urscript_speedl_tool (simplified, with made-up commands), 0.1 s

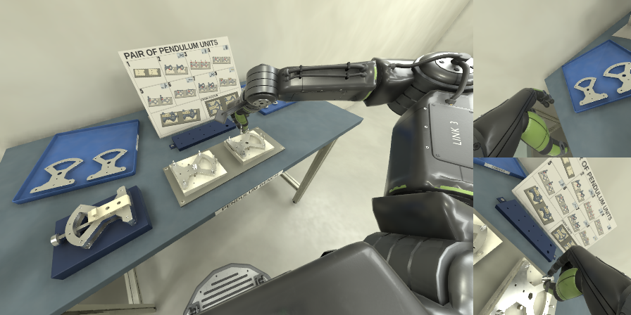R 17 328 444, 18 97 18, -57 -5 82, 3, tips 15 33 125, 16 58 126, 7 44 67, -10 42 60, -21 41 54. L -584 227 139, 0 100 1, 57 0 -82, 80, tips 15 1 124, 24 -95 125, 7 -94 125, -10 -40 66, -22 -39 60. Base. Camera 408, 0 74 68, 100 0 0

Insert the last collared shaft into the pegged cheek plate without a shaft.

right: speedl(in_tool([-0.003, -0.066, 0.031, -0.02, 0.11, -0.01]), a=5)
right: rq_move(255)
right: set_thumb([0.000, 0.000, 0.000])
right: set_index([0.000, 0.000, 0.000])
right: set_middle([0.000, 0.000, 0.000])
right: set_ring([-0.010, 0.000, -0.012])
right: set_little([0.000, 0.000, 0.000])
left: speedl(in_tool([0.000, 0.000, 0.000, 0.00, 0.00, 0.00]), a=5)
left: rq_move(41)
left: set_thumb([0.000, 0.000, 0.000])
left: set_index([0.000, 0.000, 0.000])
left: set_middle([0.000, 0.000, 0.000])
left: set_ring([0.000, 0.000, 0.000])
left: set_little([0.000, 0.000, 0.000])
set_base([0.000, 0.000, 0.00])
